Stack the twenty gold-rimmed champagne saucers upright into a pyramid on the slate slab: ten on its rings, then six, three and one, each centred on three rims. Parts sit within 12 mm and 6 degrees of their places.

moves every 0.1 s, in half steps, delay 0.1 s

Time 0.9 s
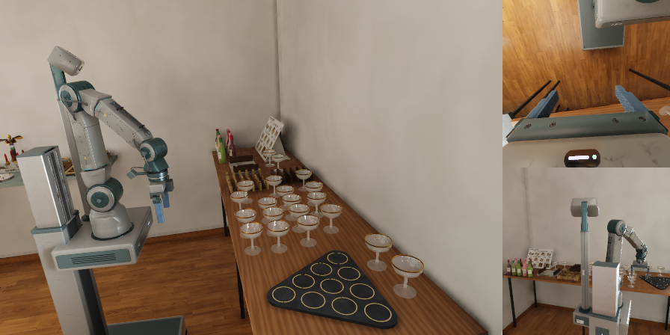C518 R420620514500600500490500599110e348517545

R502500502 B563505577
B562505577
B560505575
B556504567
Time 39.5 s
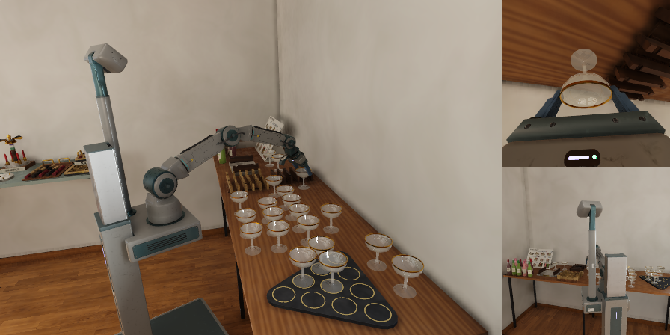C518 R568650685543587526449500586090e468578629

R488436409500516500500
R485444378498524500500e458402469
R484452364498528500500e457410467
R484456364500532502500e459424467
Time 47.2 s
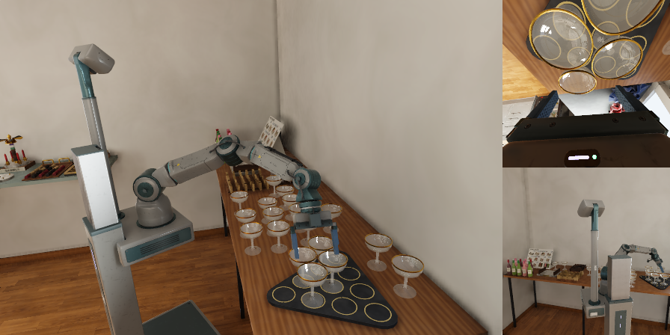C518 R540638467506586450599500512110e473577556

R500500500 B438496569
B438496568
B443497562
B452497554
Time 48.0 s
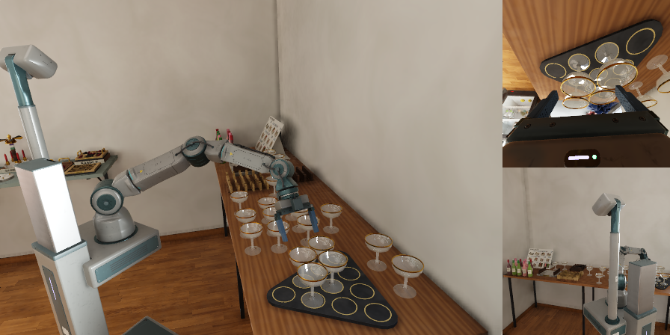C518 R533638490520586453592500539110e444577558

hold
hold
hold
hold
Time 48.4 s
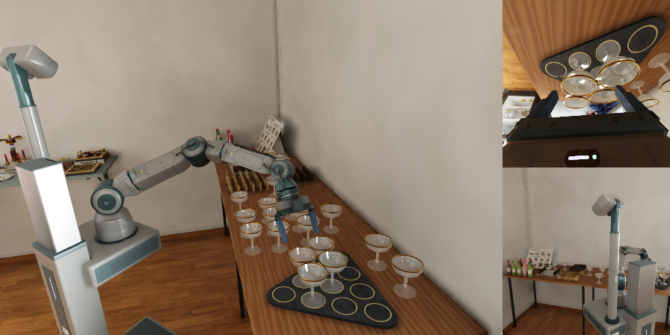C518 R533638490520586453592500538110e444577558

B500500500
B503500502
B509500507
B517500515
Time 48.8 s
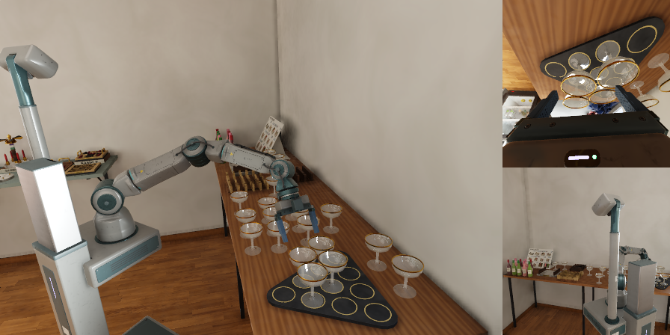C518 R534638491520586453592500539110e445577559

B525501524
R501500504 B533501532
B541502537
B548502541
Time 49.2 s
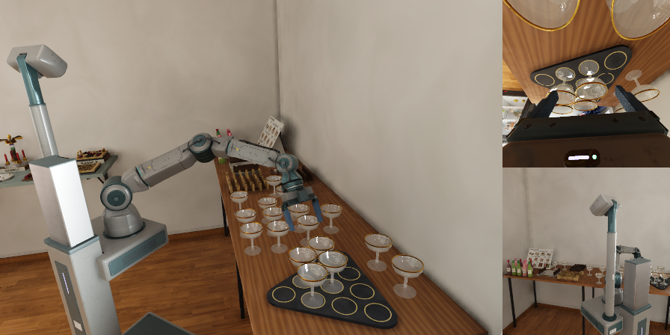C518 R544638517523586455589500546110e450577578

B554503546
R500500502 B560503551
B565504554
R499500504 B568504557
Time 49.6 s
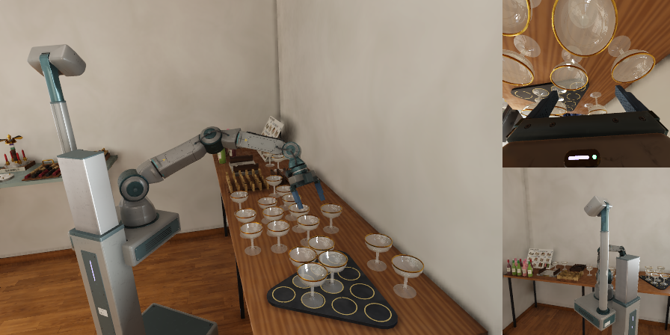C518 R556638559529586458583500556110e454577603

B571504559
B573504560
B574505561
B574505562
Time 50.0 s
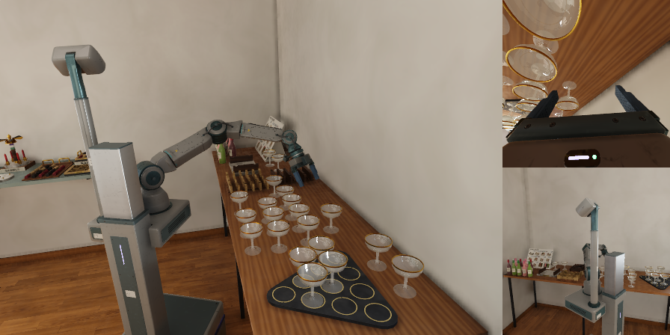C518 R563638629536586465570500572110e454577656

B573505560
B571504556
B568504555
B565504552
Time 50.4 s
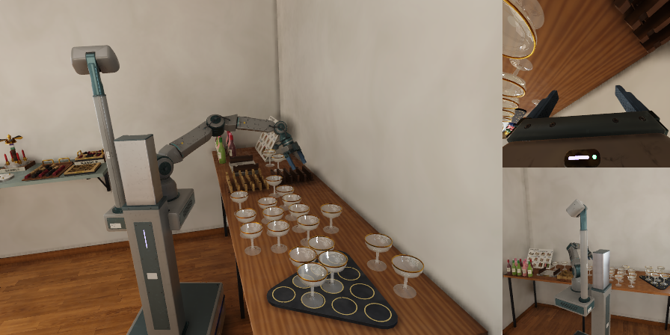C518 R558638691542586471556500583110e446577699

B560504550
B555503544
R501498496 B548502538
B542502532
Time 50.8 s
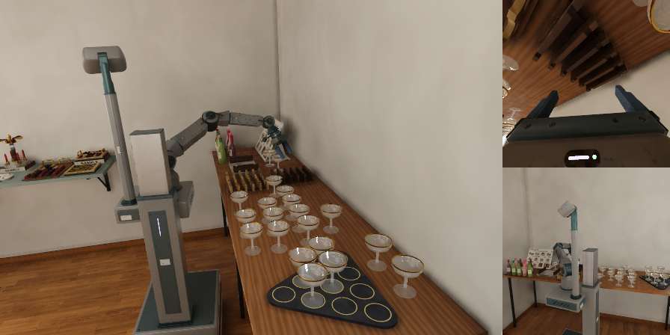C518 R546638738546586477544500590110e435577731

B535502528
B527501522
B518501513
R503500494 B510501506
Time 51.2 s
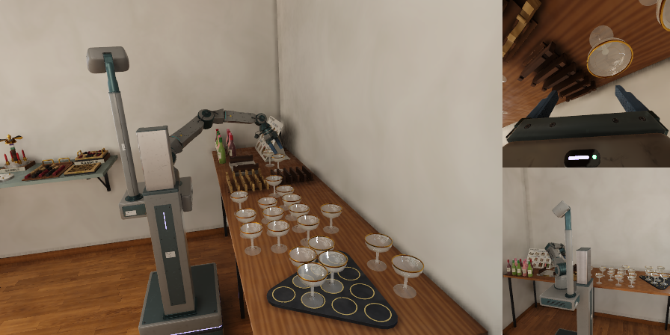C518 R538638761547586480538500592110e427577746

hold
R500500498
hold
hold
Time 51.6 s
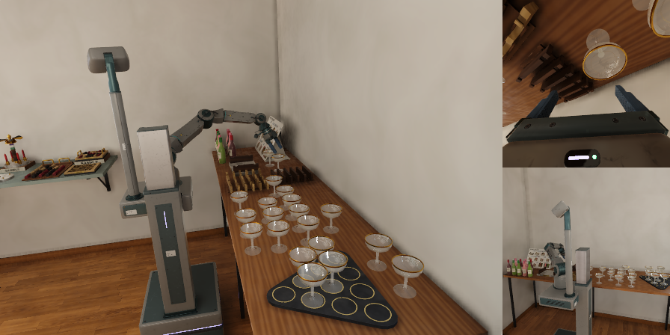C518 R539638761547586481538500592110e428577747

hold
R501502506500498500500 B500500500
R501504516502494502500
R503508529501486504500
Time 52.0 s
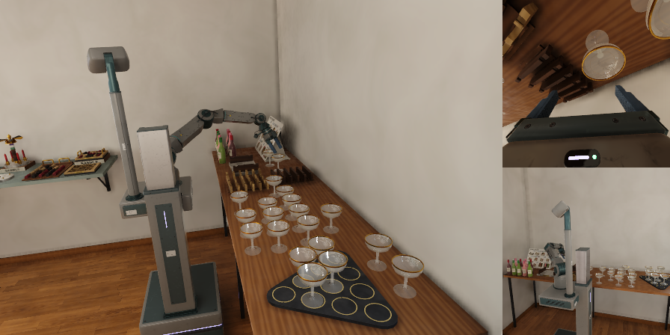C518 R539639763547586482536500593110e428578747

R506512537501480506500
R504522539501480506500
R503532533503484505500
R500528522502490502500
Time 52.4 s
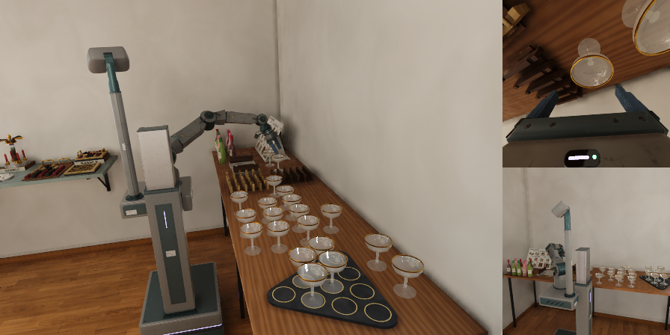C518 R540643771545589489524500597110e432581745

R500520510
hold
hold
hold
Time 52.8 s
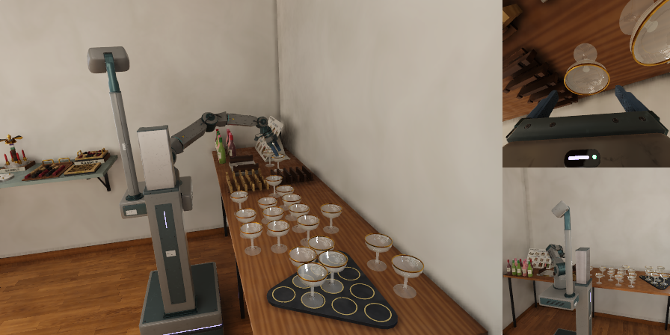C518 R540646772545589489522500598110e432582746

R500500500
R500502500
R500514502
R499526506
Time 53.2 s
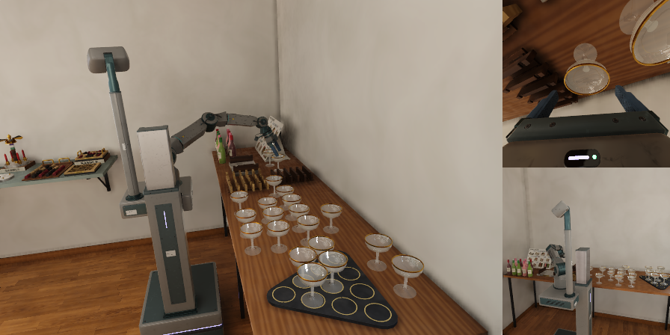C518 R540646772545589489522500598110e432582745

R499536506
R499534504
R500526500
R500514500500500500473
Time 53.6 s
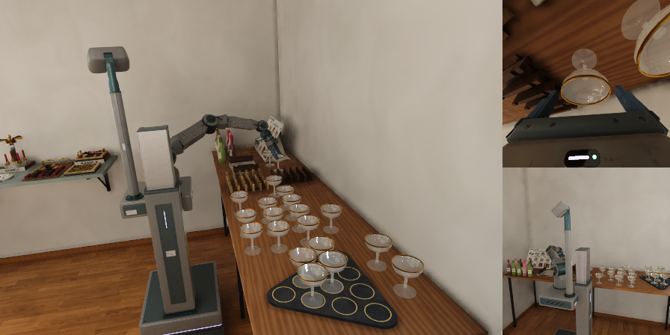C518 R540653773545589489522500598110e433586747

hold
R500498500
hold
hold
R500498500500500500492
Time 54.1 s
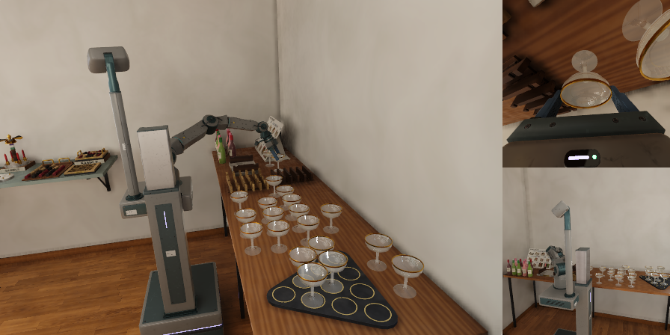C518 R540654773545589489522500598089e433587747

hold
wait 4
R500498498
hold
hold
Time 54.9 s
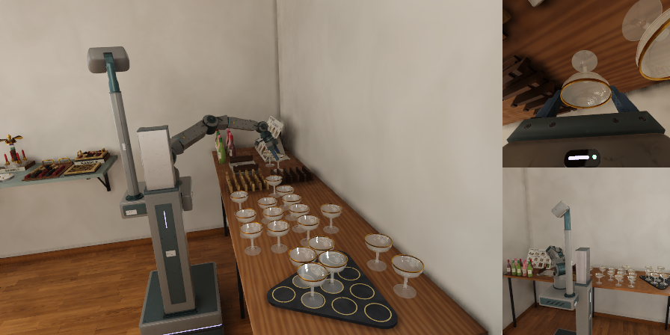C518 R540654773545589489522500598089e433586746

hold
R498488498
R499476492
R499454480500498500500
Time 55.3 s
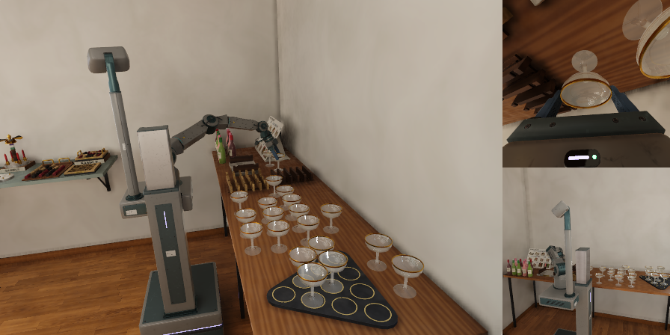C518 R540652772545589489522500598089e433585746

R500434464
R501420443500496500500
R502416427500494500500
R503418417500492500500
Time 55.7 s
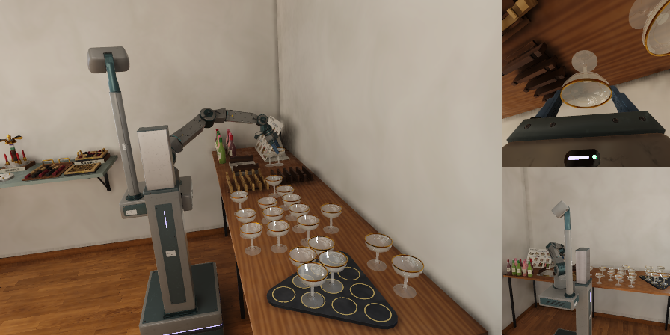C518 R540637761545589491519500598089e430571742

R501422417500492500500e486430463
R502434427500492500500e487444468
R501448441
R502466462500498500500
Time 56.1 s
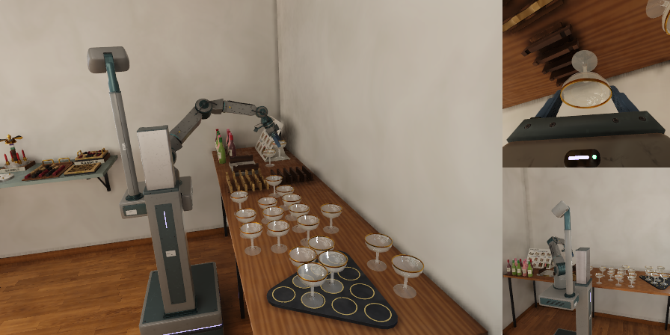C518 R540624747546589494514500599089e428561736

R502480478
R499490492
hold
hold
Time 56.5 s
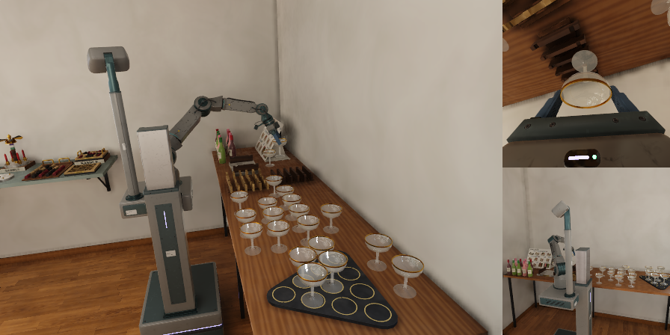C518 R540620743546589494514500599089e427557733

hold
R500500500
hold
R500500500
hold
R500500500
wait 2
B499500500
B495500500
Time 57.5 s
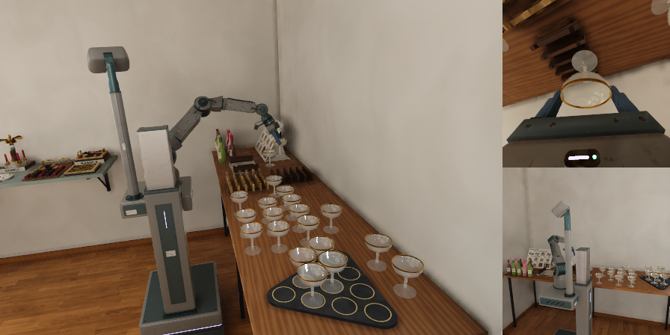C518 R540621743546589494514500599089e428557733

B489500500
B483500500
B477500501
B472500501
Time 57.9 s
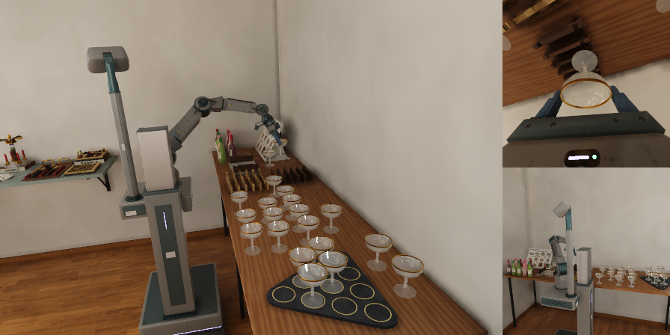C518 R541621739546589494514500599089e428557729

B466500502
B461500502
B456500502
B452500502
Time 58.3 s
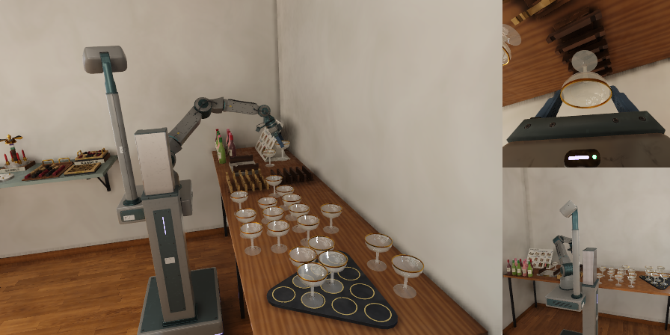C518 R544621723546589494514500599089e431557711

B447500502
B443500502
B439500501
B436500501
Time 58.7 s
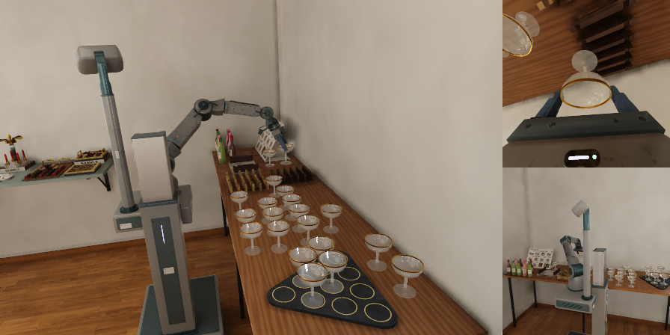C518 R546621705546589494514500599089e433557694

B432500501
B430500501
B427500501
B426500501
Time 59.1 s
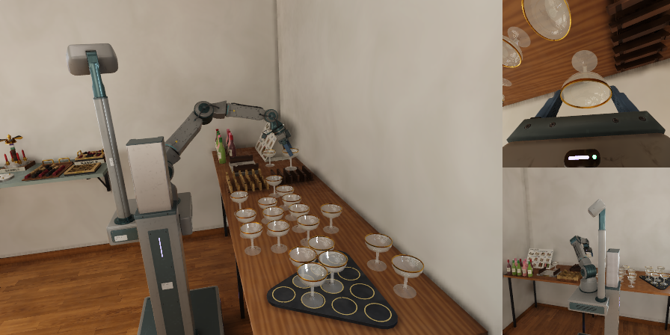C518 R551621674546589494513500599089e439557659

B424500501
B424500501
B423500501
B423500501
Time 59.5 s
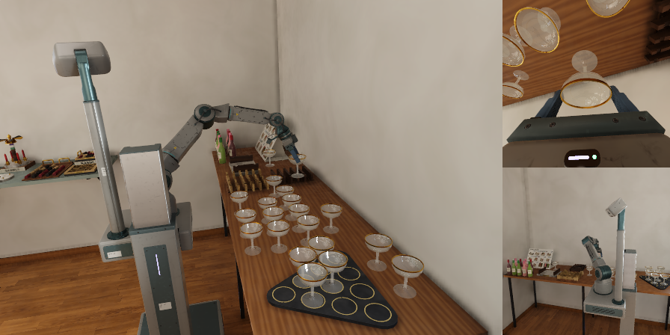C518 R556621647546589494513500599089e443557636

B423500501
B424500501
B426500501
B428500501
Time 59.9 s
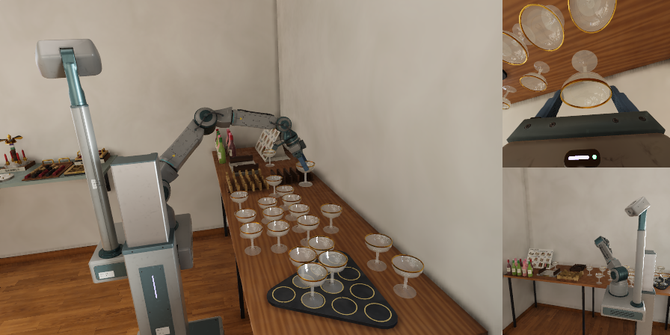C518 R561621615546589494513500599089e448557604

B429500501
B432500501
B435500501
B439500501
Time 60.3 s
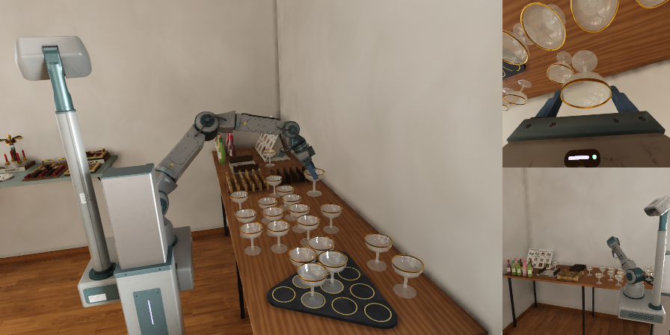C518 R566621583546589494513500599089e454557568

B442500501
B446500500
B450500500
B455500500
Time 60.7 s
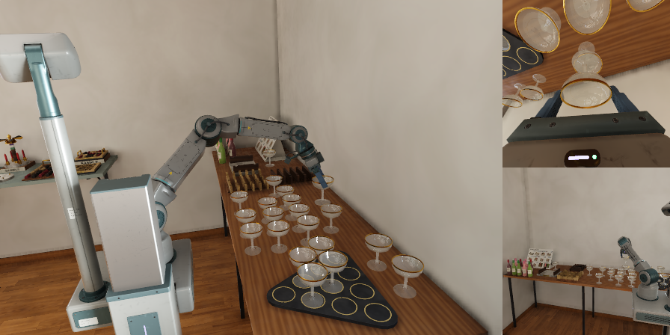C518 R570621560546589495512500599089e458557546

B461500501
B466500501
B471500501
B476500500
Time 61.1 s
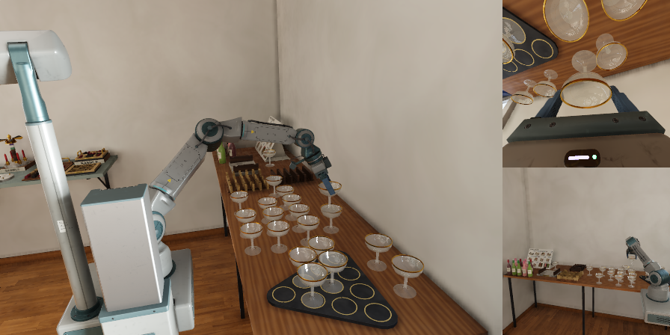C518 R573621544546589495512500599089e460557531

B482500500
B488500500
B494500500
hold
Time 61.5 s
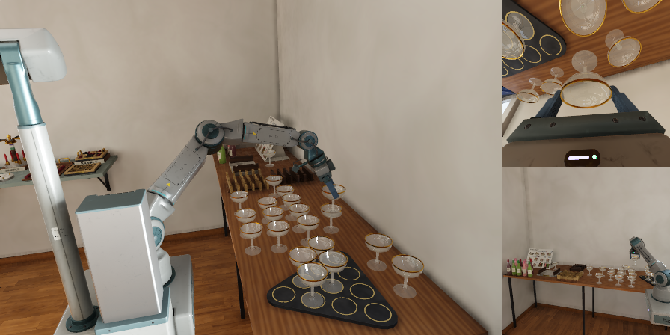C518 R574621538546589495512500599089e461557526

hold
hold
hold
R501498492 B500500500
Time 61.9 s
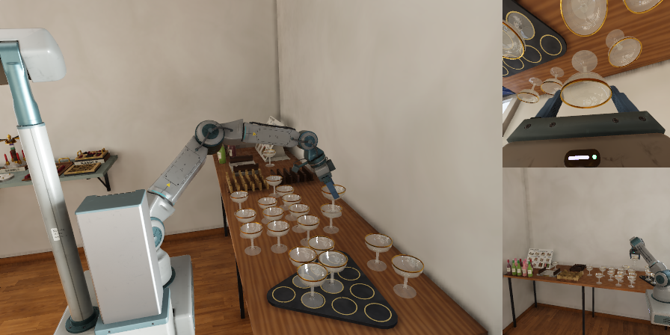C518 R574621538546589495512500599089e461557526

R503500480500498500500
R507500457
R509498435500496500500
R510496412500492500500
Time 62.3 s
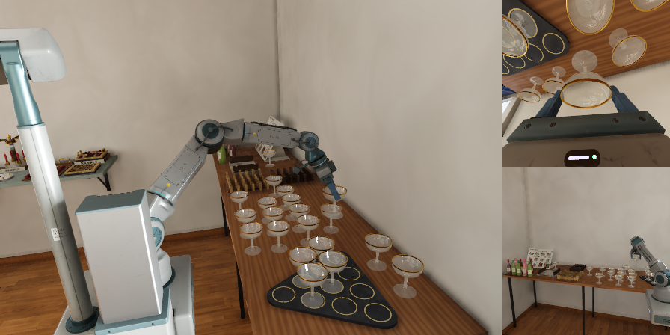C518 R575621532546589495511500599089e462554522

R508498398500490500500
R506500389500490500500
R501502391500490500500
R497510394500490500500
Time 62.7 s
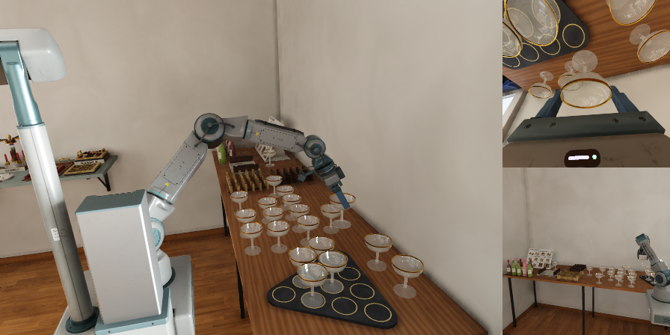C518 R576621511546589498504500600089e464546510

R494522402500490500500
R493550420500492500500
R493572442
R494576465500498500500
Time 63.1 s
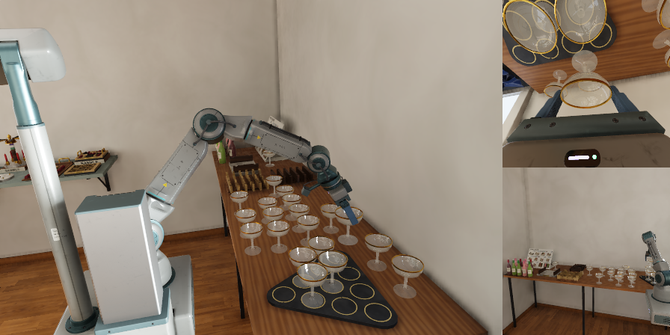C518 R575629492546589501497500600089e468544500

R495562479
R498542489
R499524496
hold
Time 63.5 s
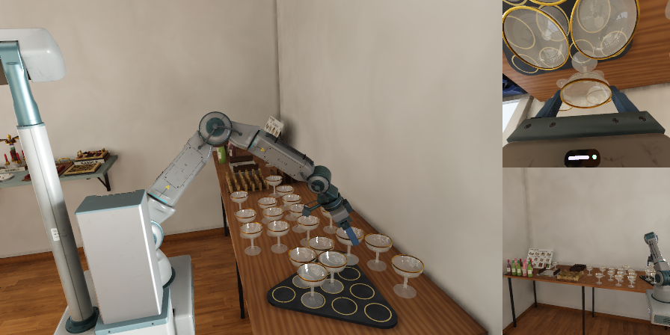C518 R574640488546589502496500600089e472546498

R498500500
hold
hold
hold
hold
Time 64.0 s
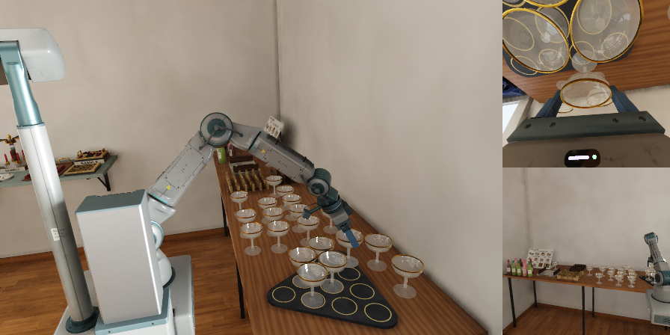C518 R574641488546589502497500600089e472546498

R500500500
hold
R503510496
R503520492e510510502
R503530492
R501536496
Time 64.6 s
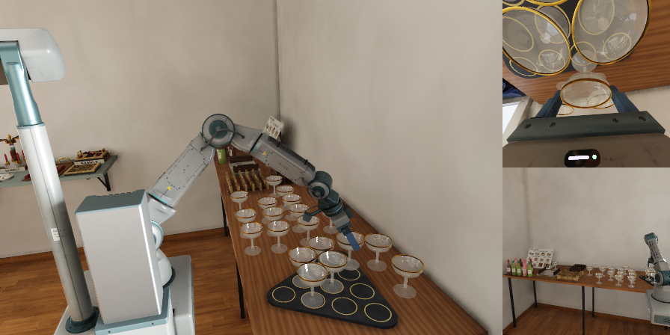C518 R575645487546589502497500600089e473548498

R500534498
R500528498
R498518500
R498510502
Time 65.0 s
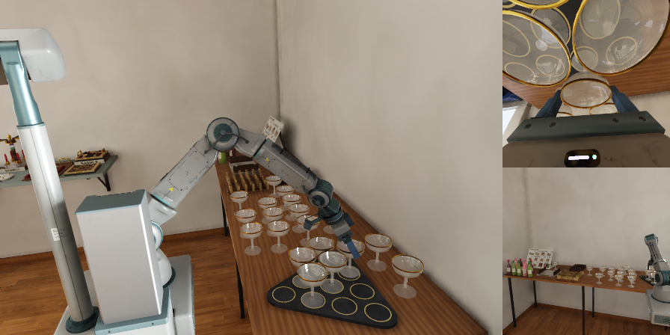C518 R575651487546589502497500600089e476550497

hold
R500500500
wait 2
R500500500500500500511
hold
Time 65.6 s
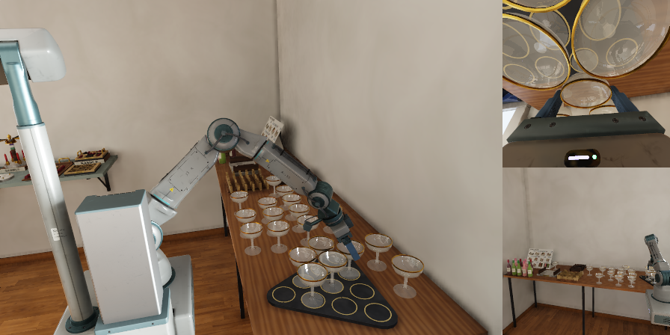C518 R575651487546589502497500600090e476550497

hold
hold
R500494500
R500484500
R499466504
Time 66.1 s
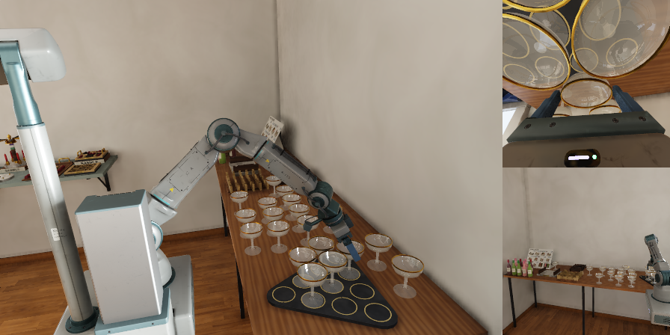C518 R575651487546589502497500600100e476550498

R500446510500498500500
R503444533500496500500
R504460563500492500500
R505482594500486502510
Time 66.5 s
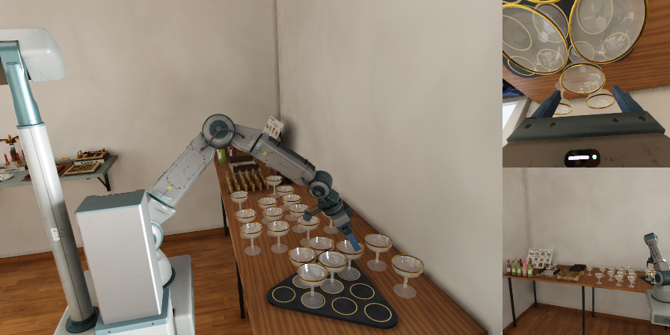C518 R575641491546589503495500600100e471547501

R505494608500480502500
R506500614500478502500
R505500618500476502500
R505502620500474502500
